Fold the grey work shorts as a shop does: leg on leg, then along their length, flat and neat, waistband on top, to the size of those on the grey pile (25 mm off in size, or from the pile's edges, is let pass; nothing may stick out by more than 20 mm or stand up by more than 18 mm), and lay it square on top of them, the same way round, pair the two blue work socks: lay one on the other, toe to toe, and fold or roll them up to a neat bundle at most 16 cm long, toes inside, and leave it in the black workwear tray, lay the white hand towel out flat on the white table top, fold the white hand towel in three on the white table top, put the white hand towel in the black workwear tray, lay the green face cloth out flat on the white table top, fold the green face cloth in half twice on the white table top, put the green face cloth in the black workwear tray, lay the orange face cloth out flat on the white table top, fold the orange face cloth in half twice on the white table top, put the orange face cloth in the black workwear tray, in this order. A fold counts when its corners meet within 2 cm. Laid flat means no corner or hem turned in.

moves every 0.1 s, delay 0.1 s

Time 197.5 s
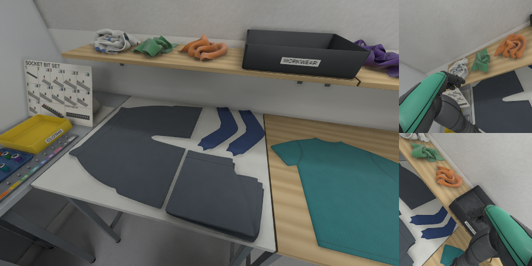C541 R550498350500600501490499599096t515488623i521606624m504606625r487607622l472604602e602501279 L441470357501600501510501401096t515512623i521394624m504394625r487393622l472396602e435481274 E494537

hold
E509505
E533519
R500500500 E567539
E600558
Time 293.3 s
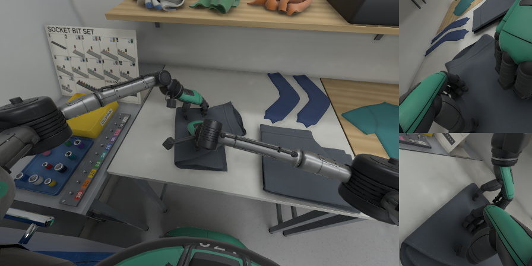C552 R492626338499600504474496596035t517524624i521574625m504573625r488568622l472571609e578575279 L491626373503600501404503474055t515488625i521418625m504418625r488417622l472415610e415561305 E510548

R501506500 Lm499499501
R502506500499498500500 L496506499499498500500m500499501
R503506499499495500500 L494507499499496500500
R504506498500494499500 L492507498500494500500
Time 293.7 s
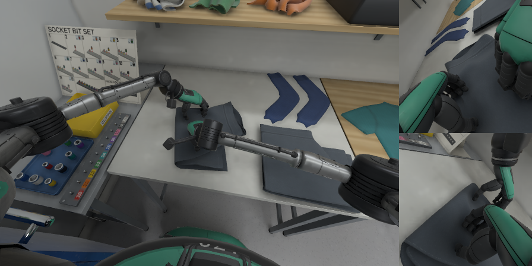C552 R492626338499600504473496596035t516524624i521574625m504573625r488568622l472571609e578575279 L491626374503600501404503473055t515488624i521418625m504418625r488417622l472415610e415561305 E510548

R505506498500493499500 L491507497500493500500i500500501
R505506499499493499500t498497501 L491507497499492500500t502505500
R504506499499493500500 L491507497499492501500
R505506499499493500500 L492507497499493501500i500501500
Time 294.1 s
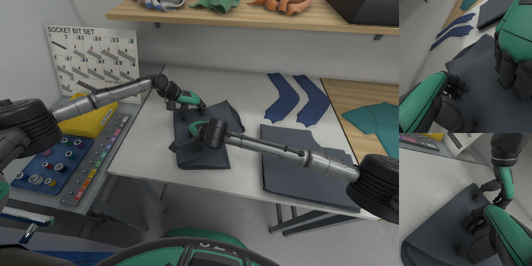C552 R493626338499600504463496593035t517524624i521574625m504573625r488568622l472571609e581573278 L489626373504600502407504464055t515488624i521417626m504417626r488417622l472415610e411560304 E510548

R505506498499493499500 L492507497499493500500
R505506499500493499500 L492507496499493500500t502506500
R505507499500493500500 L491507496499492501500
R504507499499495500500 L493507497499494501500
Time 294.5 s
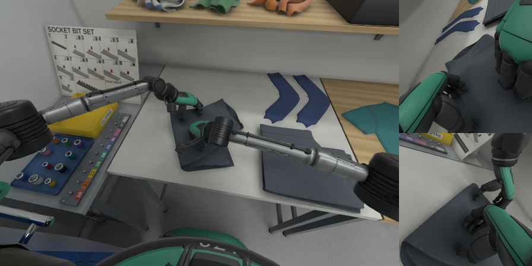C552 R494626337499600504454496589035t517524624i521574625m504573625r488568622l472571609e584572278 L486626372503600502411504455055t515488624i521418626m504418626r488417622l472415610e407559302 E510548

L495507498
hold
Li499500499
Lm500500499
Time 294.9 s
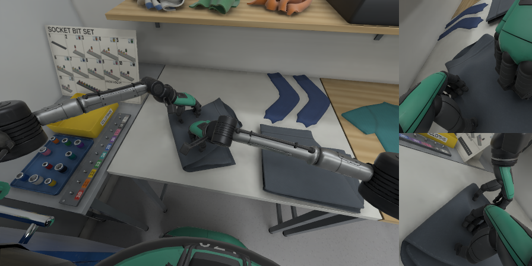C552 R494626337498600503450496586035t517524624i521574625m504573625r488568622l472571609e585571278 L485626371503600502413504450056t515489624i521418625m504418625r488417622l472415610e405559301 E510548

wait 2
R504506500500498499500 L496507498499498500500
R507505500500495499500 L494506497500495500500m500499501
R508505500499493499500 L493506496500493500500
R507506500499493499500 L493507495499492500500t503505501i501501501
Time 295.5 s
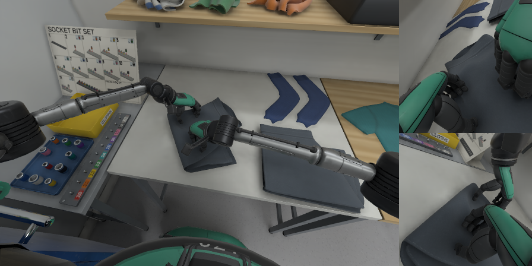C552 R495626337498600504447496585035t517524624i521574625m504573625r488568622l472571609e586570277 L484626371503600503415504448056t515489624i520418625m504418624r488417622l472415610e404559300 E510548

R506506500500493499500 L494507495499492500500
R507506499500493499500t498498500 L493507494499493501500
R507506499500493500500 L493508493499493501500t502506500
R506506499499493500500 L494508493499492500500
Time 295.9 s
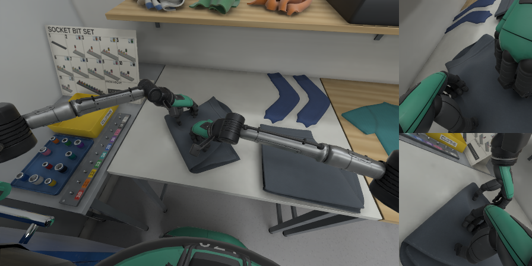C552 R497626337499600503438496578035t517524624i521574625m504573625r488568622l472571609e588568277 L482626369502600503421504439055t515488625i521418626m504418625r488417622l472415610e401558299 E510548

R505506498499493499500 L493508492499492500500
R505507498499492499500 L493507492499492500500m499500501
R505506498499492500500 L493507491499492500500t502507500
R506506497499493500500 L493508491499493501500
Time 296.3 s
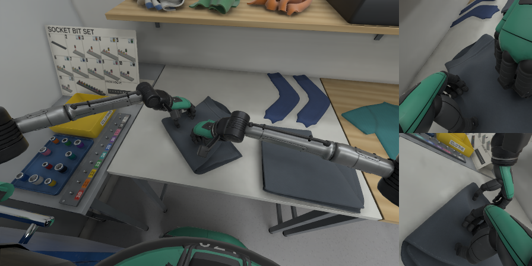C552 R498627336498600503430497571034t517525624i521574625m504573625r488568622l472571609e590566277 L480626366503600503429504430055t515488624i521418626m504418625r488417622l472415610e399558296 E510548

R506507496500493499500 L493508490499493501500i499500500
R505507496500493499500 L493507490499492500500
R505506496499493499500 L493507489499492500500m500499500
R505506496499493500500 L494508489499492501500i500500499
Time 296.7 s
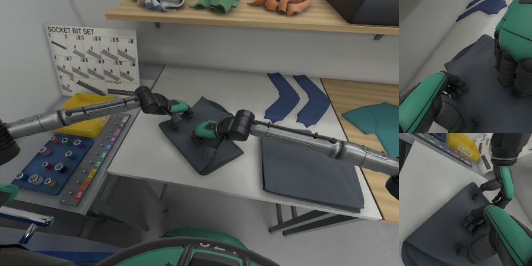C552 R500627335498600503423496563034t516525623i521574625m504573625r488568622l472571609e592564277 L478626363502600503437504423056t515489624i521418626m504418626r488417622l472415610e396558294 E510548

R504507496499492500500 L494508489499493501500
R504506495499492499500 L494507488499493500500
R504506495499493499500 L494507488499492500500i501501500
R504507495499493500500 L494507487500492501500
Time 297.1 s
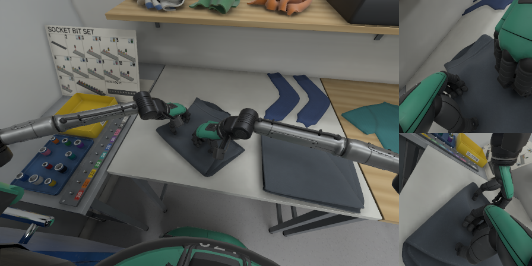C552 R501627333498600503416497554034t516525623i521574625m504573625r488568622l472571609e593563277 L476626359502600503445504417056t515489624i520417625m504418625r488417622l472415610e393559291 E510548

R504507494499493500500 L494507487500492501500m500498501
R504506494499492499500 L494507486499492500500t501507500
R503506494499492499500 L494507486499493500500i500501501
R503506494499493500500 L494507486499493500500
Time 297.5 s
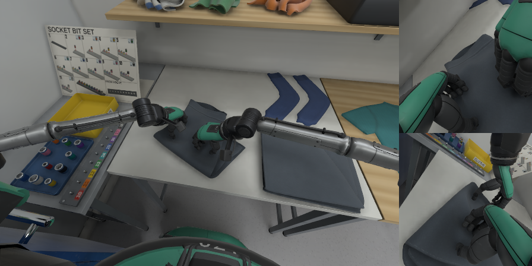C552 R502627332497600503411497545034t515525623i521574625m504573625r488568622l472571609e594561277 L474627354501600504455504411056t515489624i521418625m504418626r488417622l472415610e391560288 E510548

R503506493499493500500 L495507486499492500500m500499500
R503506493499492499500 L495507485499492500500
R503506493499492499500 L495507485499493500500
R502506493499493500500 L494507485499493501500
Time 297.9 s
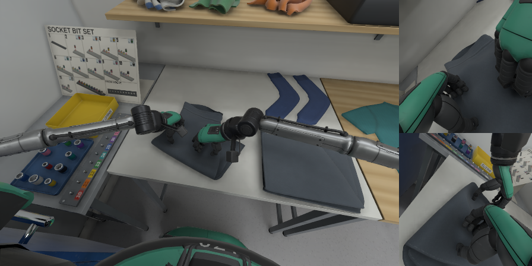C552 R502627329497600502406497535034t515525623i521574625m504573625r488568622l472571609e595561276 L473627349501600504465504406056t515489624i521418626m504418625r488417622l472415610e389560285 E510548

R502506493499493500500 L495507484499492501500
R502506492499492499500 L495507483499492500500
R502506492499492499500 L495507483499493500500
R502506492499493500500 L495507484499493500500i500501499
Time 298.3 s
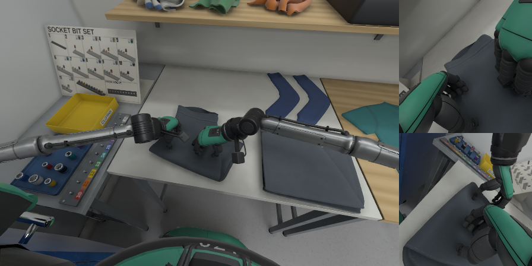C552 R503627327497600502403497524034t514525623i521574625m504573625r488568622l472571609e595561276 L471627343500600504475504403056t515489624i521418626m504418625r488417622l472415610e388561283 E510548

R502506492499493500500 L495506483499492501500
R501506491498492500500 L495506483499492501500
R501506491498492500500 L496507483500492500500t500507500
R501506491499493499500 L496506482500493500500
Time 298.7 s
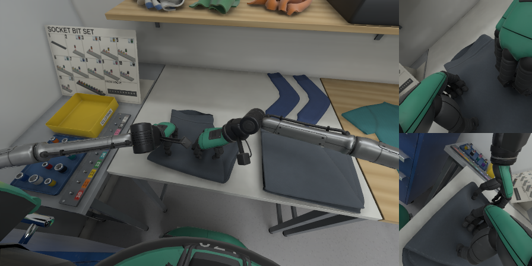C552 R503627324497600502401497514035t514524623i521574625m504573625r488568622l472571609e596561276 L469627336500600503486503401056t516489624i521418625m504418625r488417622l472415610e387562281 E510548

R500506490499493499500 L495506481499493501500
R500506490499492500500 L495506482499492501500
R500506490499492500500 L496506482499492500500i500501501
R500506490499492500500 L496506481500493500500
